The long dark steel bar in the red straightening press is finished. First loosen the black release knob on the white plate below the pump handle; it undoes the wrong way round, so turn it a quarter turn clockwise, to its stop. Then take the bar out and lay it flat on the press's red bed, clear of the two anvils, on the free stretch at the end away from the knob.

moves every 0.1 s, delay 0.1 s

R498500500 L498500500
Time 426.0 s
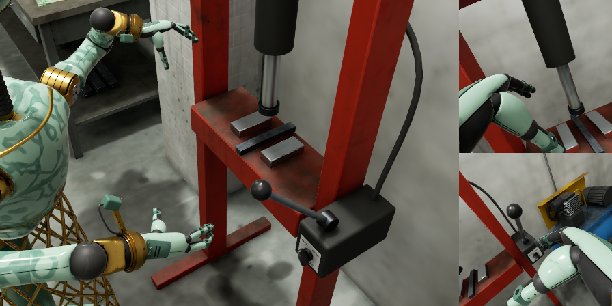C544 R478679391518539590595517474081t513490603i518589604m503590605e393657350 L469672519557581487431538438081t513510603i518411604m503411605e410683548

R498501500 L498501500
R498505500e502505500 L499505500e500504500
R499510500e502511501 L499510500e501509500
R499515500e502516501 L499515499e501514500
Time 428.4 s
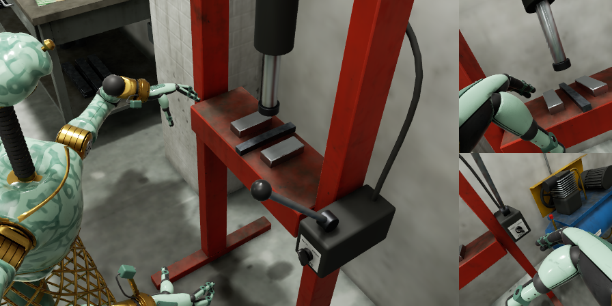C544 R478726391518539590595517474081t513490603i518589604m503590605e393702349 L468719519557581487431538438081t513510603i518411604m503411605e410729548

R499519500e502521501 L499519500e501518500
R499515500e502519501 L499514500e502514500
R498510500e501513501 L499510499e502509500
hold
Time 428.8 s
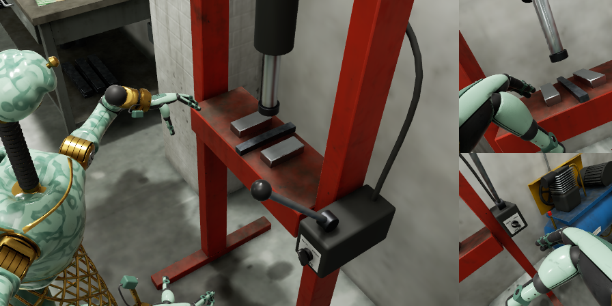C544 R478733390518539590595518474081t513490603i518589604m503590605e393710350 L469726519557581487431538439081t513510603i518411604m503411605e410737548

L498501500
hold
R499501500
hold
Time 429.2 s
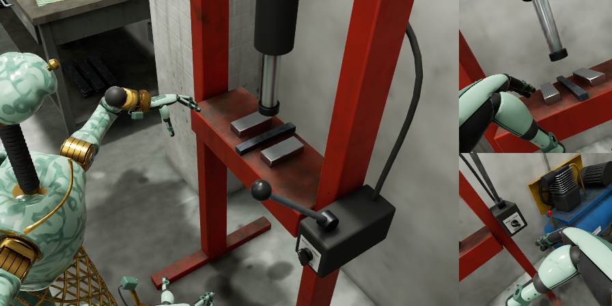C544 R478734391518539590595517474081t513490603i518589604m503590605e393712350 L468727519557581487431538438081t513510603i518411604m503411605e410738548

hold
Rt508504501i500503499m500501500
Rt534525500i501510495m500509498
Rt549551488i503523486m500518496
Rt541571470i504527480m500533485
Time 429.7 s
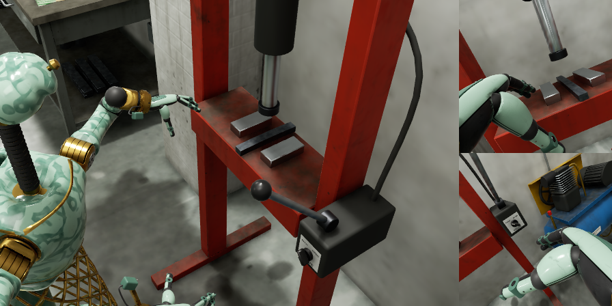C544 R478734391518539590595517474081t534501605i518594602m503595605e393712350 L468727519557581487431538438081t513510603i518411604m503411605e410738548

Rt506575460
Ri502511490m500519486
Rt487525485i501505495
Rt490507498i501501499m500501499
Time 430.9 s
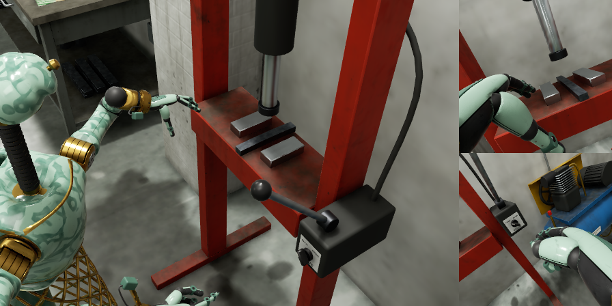C544 R478734391518539590595517474000t528568579i525596600m504534556e393712350 L468727519557581487431538438081t513510603i518411604m503411605e410738548

R502502500496499496500
R508505501491498491500t500499500
R513509502487498487500t499500500
R516511502483498483500
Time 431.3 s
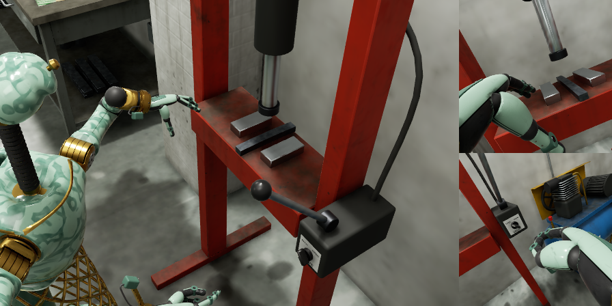C544 R481736391520545587597506475000t528566579i524592602m504534553e395712350 L468727519557581487431538438081t513510603i518411604m503411605e410738548

R518511503481498482500
R519512505481498482500
R518512506481499482500
R518512507480500482500
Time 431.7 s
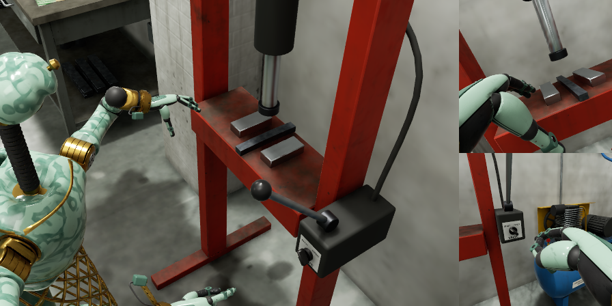C544 R490742392532561572595474481000t527566579i524592602m504534553e401715351 L469727519557581487431538438081t513510603i518411604m503411605e410738548

R517513508480501483500
R516513509480502483500
R515512509480502483500
R515511510480502483500
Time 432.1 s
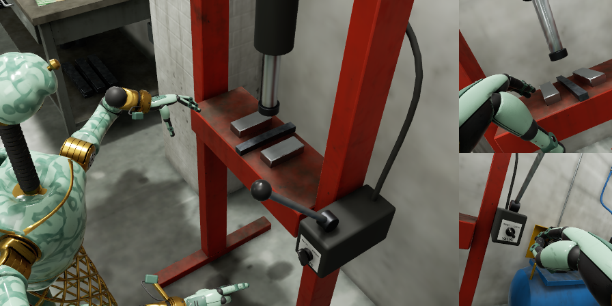C544 R499747395550570551583445492000t527566579i524592602m504534553e407717354 L469727519557581487431538438081t513510603i518411604m503411605e410738548

R514511511479503484500
R513510511478504485500
R513507513478505487500
R513505514477506488500
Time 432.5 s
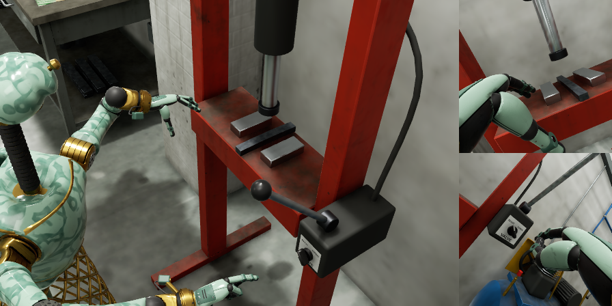C544 R506752400568568526568428510000t527566579i524592602m504534553e416715361 L469727519557581487431538438081t513510603i518411604m503411605e410738548

R513502514476506490500
R512500515476507492500
R511498516476507494500
R511496517476508496500
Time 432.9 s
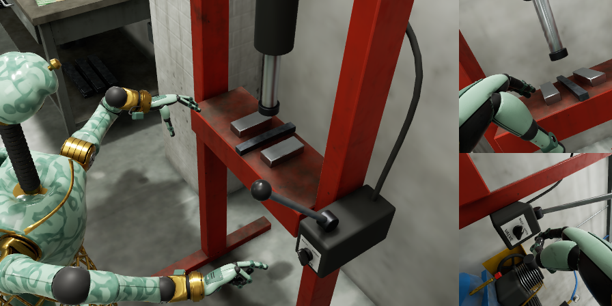C544 R513753406579561494560426531000t527566579i524592602m504534553e426710377 L469727519557581487431538438081t513510603i518411604m503411605e410738548

R510495515478507498500
R509494513481506499500
R507494510484505500500
R505495508487504500500
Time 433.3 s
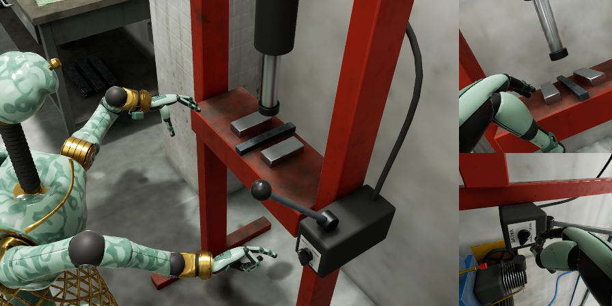C544 R518751411579553468562437547000t527566579i524592602m504534553e429707394 L469727519557581487431538438081t513510603i518411604m503411605e410737548

R502497505492502500500
hold
R499499499
hold
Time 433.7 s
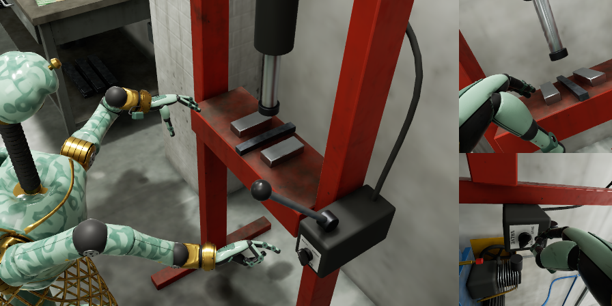C544 R519749413577550461563442552000t527566579i524592602m504534553e430706401 L469727519557581487431538438081t513510603i518411604m503411605e410737548

hold
R507504502
R518509504
R522509504
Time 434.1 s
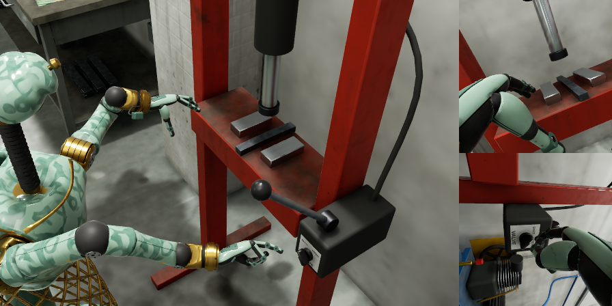C544 R522750414577550461563442551000t527566579i524592602m504534553e431708402 L468727519557581487431538438081t513510603i518411604m503411605e410737548

R519506502
R515502501
R511500500
R505498499
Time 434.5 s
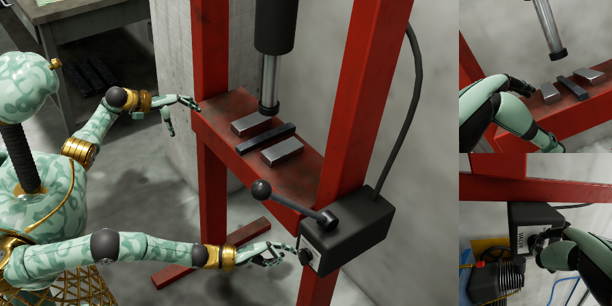C544 R531753415577550461563442551000t527566579i524592602m504534553e435718404 L469727519557581487431538438081t513510603i518411604m503411605e410737548

R501497498
R499496497
R499495497
R500494496
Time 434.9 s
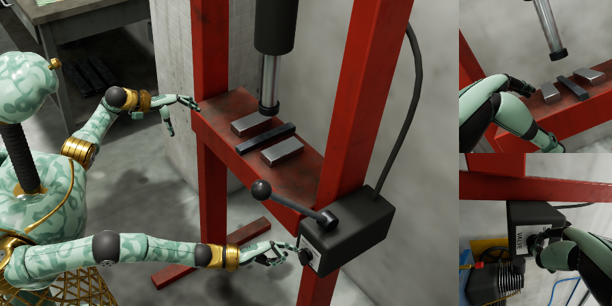C544 R532752415577550461563442552000t527566579i526591602m504534553e435720405 L468727519557581487431538438081t513510603i518411604m503411605e410737548

R500494495
R500494493i498504499
R501494492
R502496492i497505499
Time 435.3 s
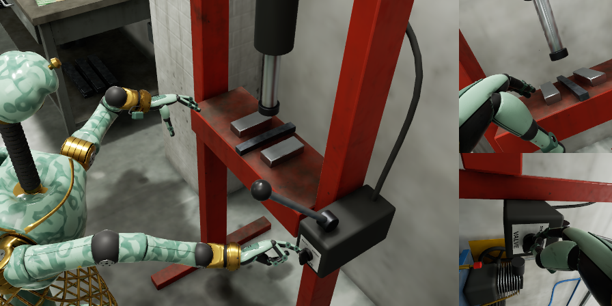C544 R533750414578550461563443552000t527566579i528590603m504534553e435719404 L468727519557581487431538438081t513510603i518411604m503411605e410737548

R502499493i496504499 L499500499
R502500494i496503499
R501501495i496504498
hold
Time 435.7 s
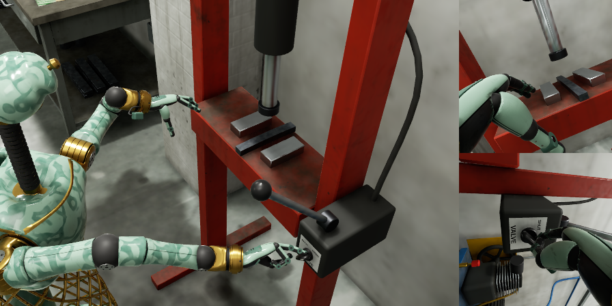C544 R534749411578550461563442552000t527566579i524593602m504534553e435721403 L468727519557581487431538439081t513510603i518411604m503411605e410737548

R500501497500501500500i498502499
Ri499500500
hold
hold
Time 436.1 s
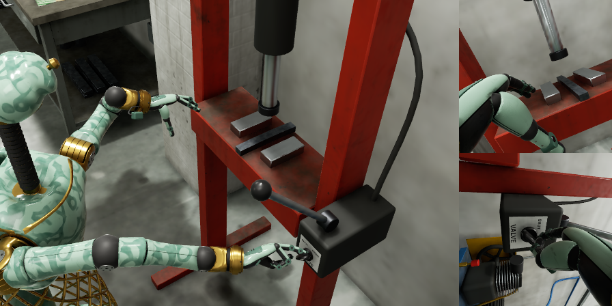C544 R535749411578549461563442552000t527566579i522594601m504534553e436721403 L468727519557581487431538438081t513510603i518411604m503411605e410737548

R489499496i500499500 L515499497504503498500t500498500i500501500m500501500
R478496493 L531498495508506495500t500493502i500504501m500502500
R468495489i502498500e488468484 L539498493511508493500t500495501m500504500
R461496486i502499501 L543499491514510490500t500496501i500504501m500504500
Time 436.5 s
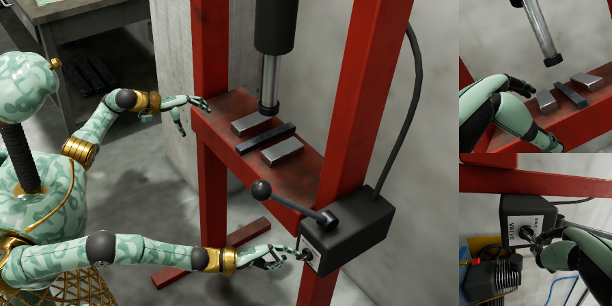C544 R529748409578549461563442552000t527566579i522593601m504534553e434715401 L478727518559580490429546446081t513507604i518414605m503412605e411736548

R460497485 L544501488517512486500t500499500m500501500
R464498485 L542504487518514484500t500494501i500505501m500501500
R471499488 L538507486519515483500t500498500i500503500m500503500
R478499491 L534508486519515483500t500497500i500504500m500505500
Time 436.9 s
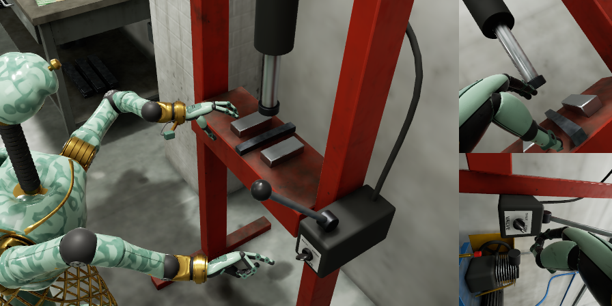C544 R513747403578549461563442552000t527566579i524593602m504534553e427703393 L498728513573569497433570473073t513502605i518418606m503414605e414733547

R488500494 L529507488518515484500t500498499m500505500
R495500497 L525506490519516485500i500503499m500505500
Re501501500 L521504493520517487500t500497500i500503500m500505500e509500497
L518503497521518490500t500495500i500504500m500505500
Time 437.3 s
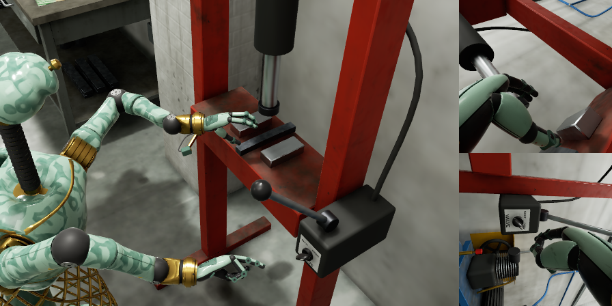C544 R509747401577549461563442552000t527566579i524592602m504534553e424699390 L512730509586551496449586510065t513499604i518422605m503421605e417731546

L513502502522517496500t500495500i500505500m500505500
L507501505523515501500t500496500m500505500
L502499506522513503500t500496500i500504500m500505500
L498496507520512505500i500502500m500501500
